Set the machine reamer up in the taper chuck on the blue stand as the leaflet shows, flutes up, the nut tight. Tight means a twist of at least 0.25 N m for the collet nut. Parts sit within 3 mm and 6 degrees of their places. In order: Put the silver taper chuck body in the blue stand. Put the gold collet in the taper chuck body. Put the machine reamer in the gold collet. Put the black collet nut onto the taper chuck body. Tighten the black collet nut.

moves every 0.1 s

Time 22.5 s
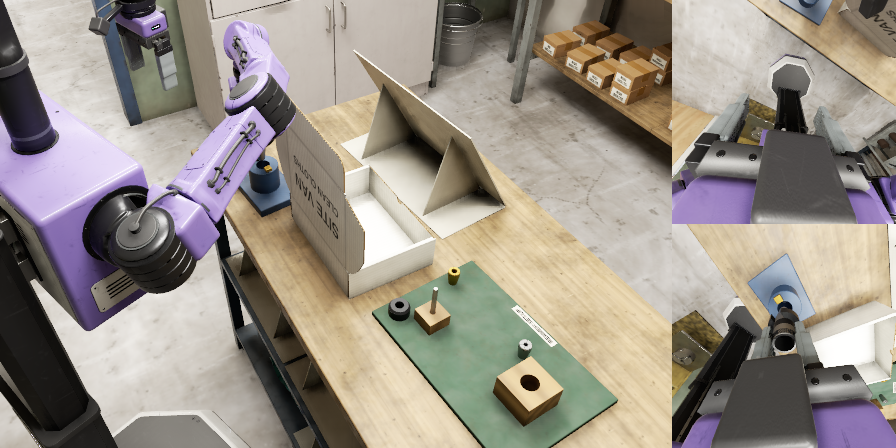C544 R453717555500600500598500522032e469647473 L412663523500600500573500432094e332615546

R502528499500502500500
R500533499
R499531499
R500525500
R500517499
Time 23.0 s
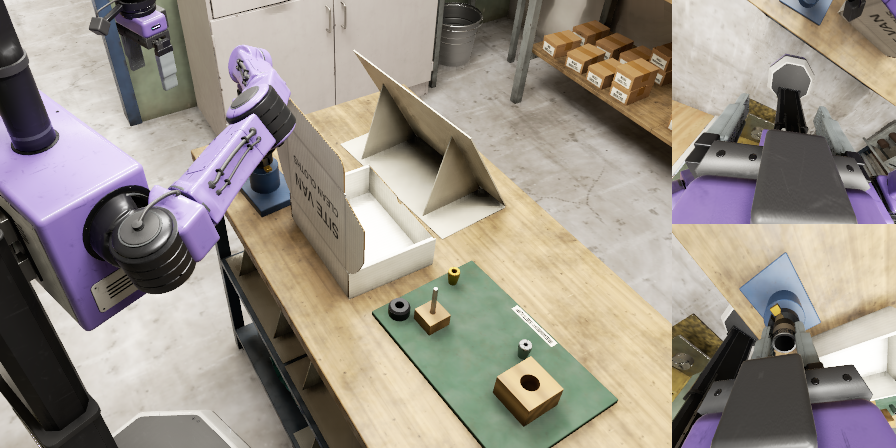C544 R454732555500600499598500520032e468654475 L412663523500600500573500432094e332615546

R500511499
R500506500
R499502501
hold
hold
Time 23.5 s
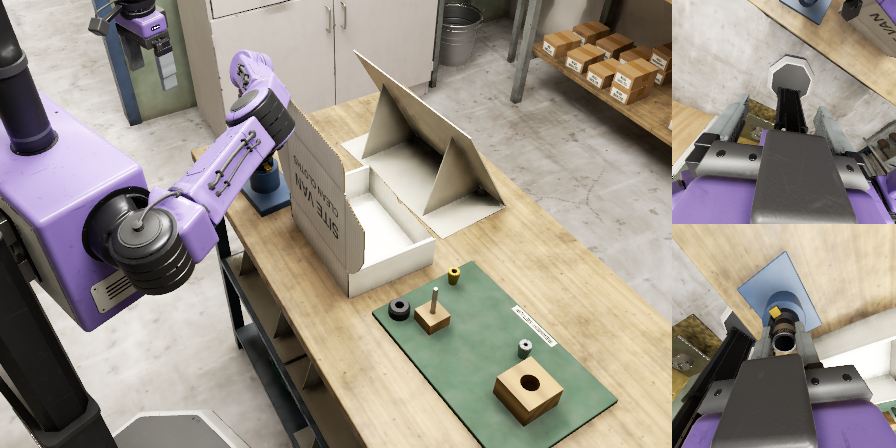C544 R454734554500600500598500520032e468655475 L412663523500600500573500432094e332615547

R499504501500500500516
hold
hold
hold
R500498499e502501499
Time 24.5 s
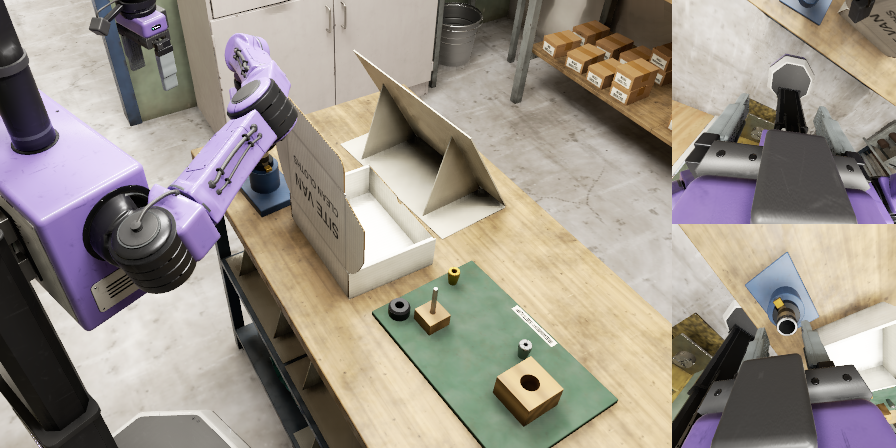C544 R452722554500600500598500520048e469650474 L412663523500600500573500432094e332615547

R464471476e504470489
R470490460e516473481
R486501447e528475472
R507508440e536478464
R521511438e539483459
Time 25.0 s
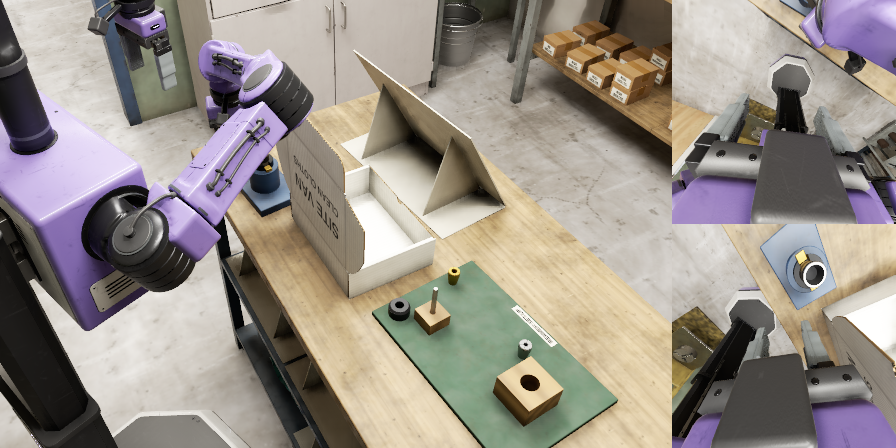C544 R444718537501600501598499520048e477637464 L412663523500600500573500432094e332615547

R529512439e538487456
R530511440e536491454
R530511441e533494452
R530511441e530497450
R531512441e528499447
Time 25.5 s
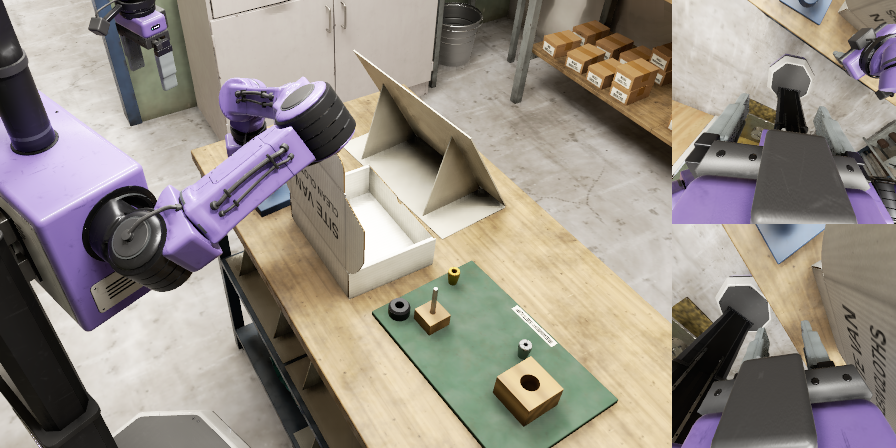C544 R458723509500600501598500520048e492633444 L412663523500600500573500432094e332615547

R531512440e525502445
R531512441e522505443
R531512441e519509439
R531511441e515512435
R531511440e511517430
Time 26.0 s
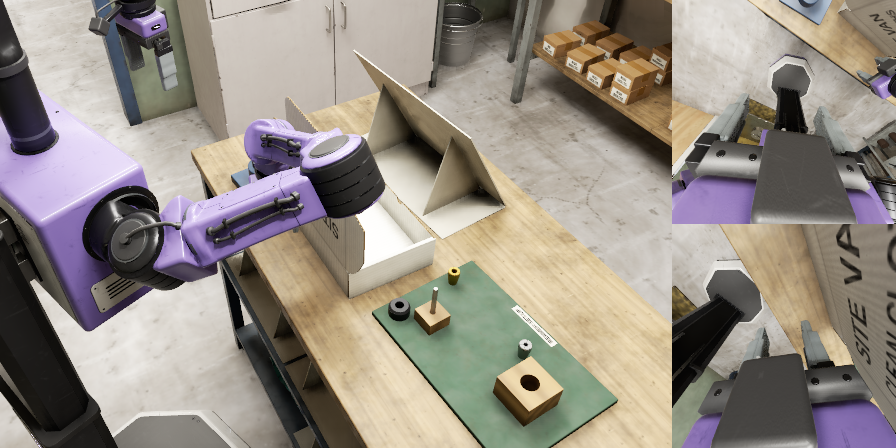C544 R471728483500600501598500520048e502636417 L412663523500600500573500432094e332615547

R531511440e505523427
R531512441e499529423
R532512441e491541418
R532512442e481555415
R531512443
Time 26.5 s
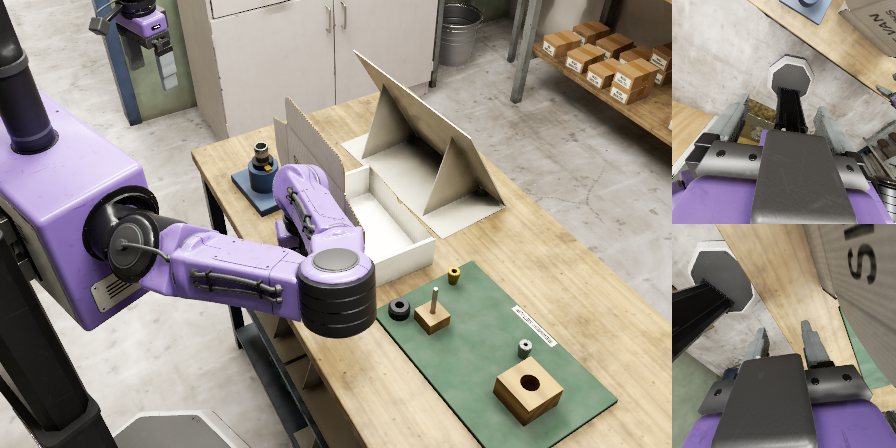C544 R484732460500600501598500520048e500651381 L412663523500600500573500432094e332615547

R530512445
R532511447e442589439
R535511447
R541508453
R546505463
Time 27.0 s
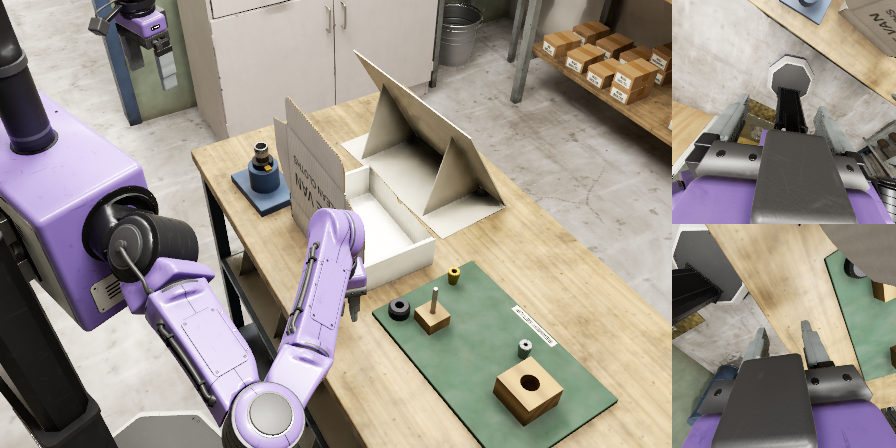C544 R501737435500600501598500520048e477685355 L412663523500600500573500432094e332615547

R548498482
R549493499e521488511
R547489513
R544488522
R540486532
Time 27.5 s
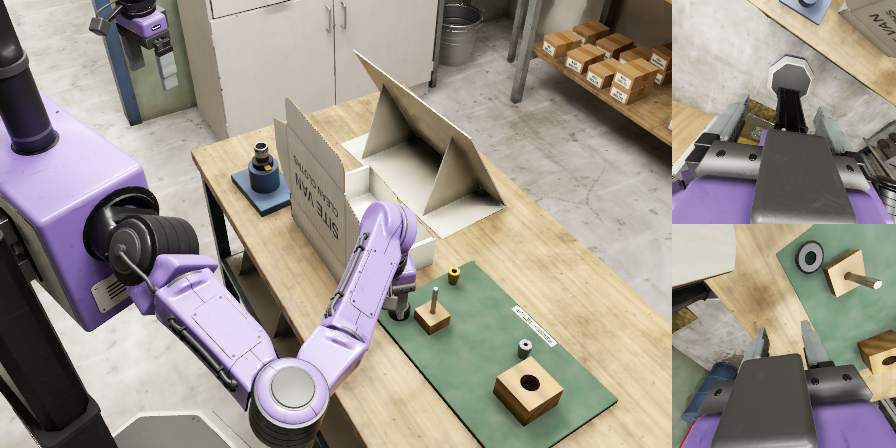C544 R521733437499600500598501520048e485679360 L412663523500600500573500432094e332615546

R538485540
R536484548
R534486554
R535492556
R538500555
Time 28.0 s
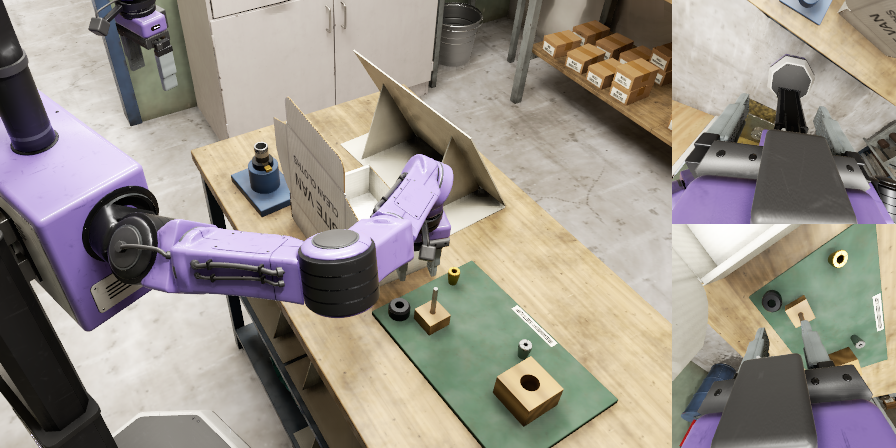C544 R537728459500600499598500520048e501647385 L412663523500600500573500432094e332615546

R542510549e516494568
R545519544
R543531536
R538539530
R526539520
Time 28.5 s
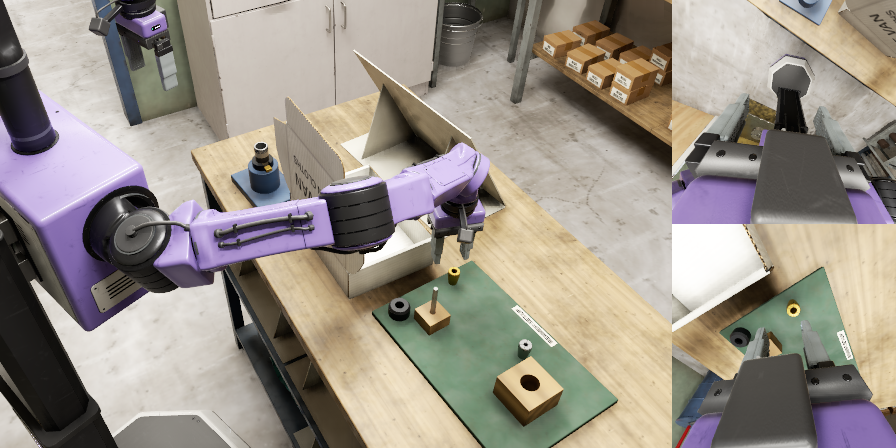C544 R554737475499600499598501520048e506649414 L412663523500600500573500432094e332615546

R514533511
R505521503
hold
hold
hold
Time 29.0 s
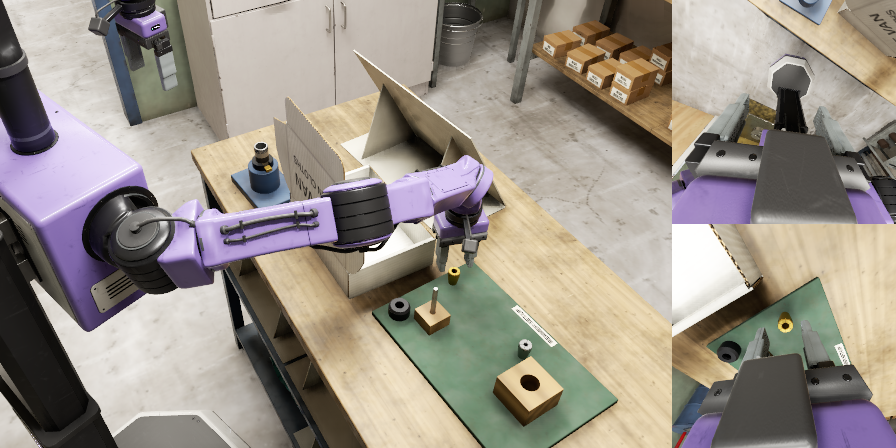C544 R557745477500600500598500520048e507655420 L412663523500600500573500432094e332615546

hold
R501508501
R502514500
R501520500
R501519500500499500500
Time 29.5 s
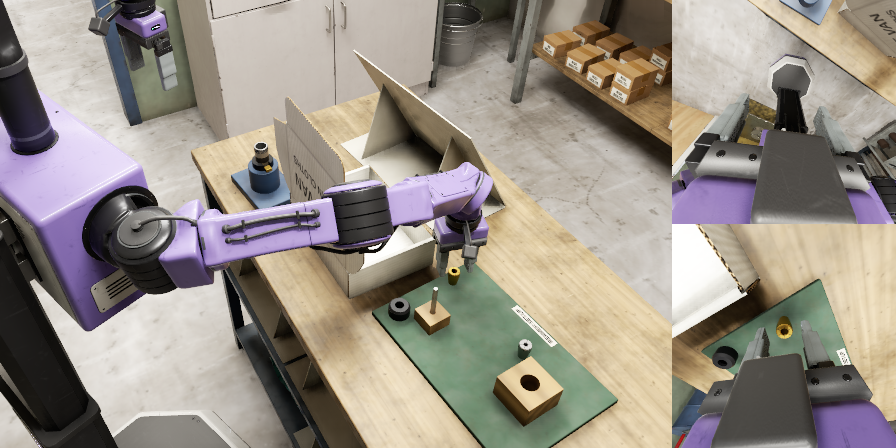C544 R558750477500600500598500520048e507657422 L412663523500600500573500432094e332615546

R500513500
R500506500
hold
R500500500500500500460
R500500500500500500460
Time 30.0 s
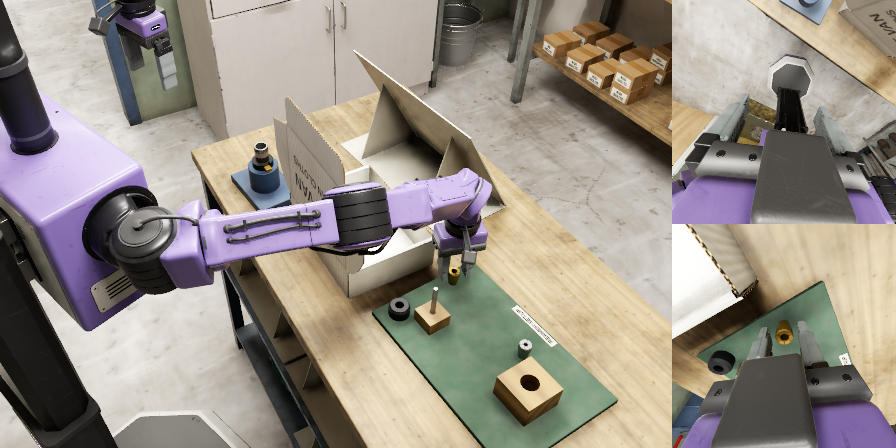C544 R558753477500600500598500521025e507659423 L412663523500600500573500432094e332615546

R500500500500500500461
hold
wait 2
R500491500
R499480499
R495462496e500478481
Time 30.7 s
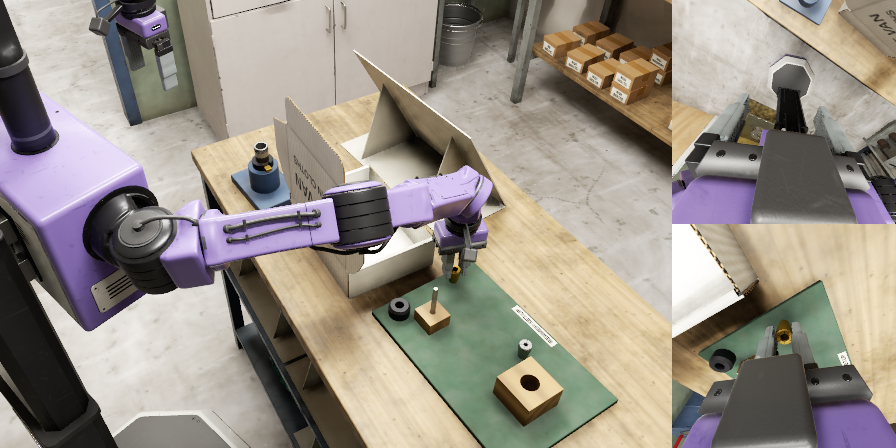C544 R558751477500600500598500521024e507658422 L412663523500600500573500432094e332615546

R488450491e499471470
R476448483e497468457
R465455474
R456467465
R452477460
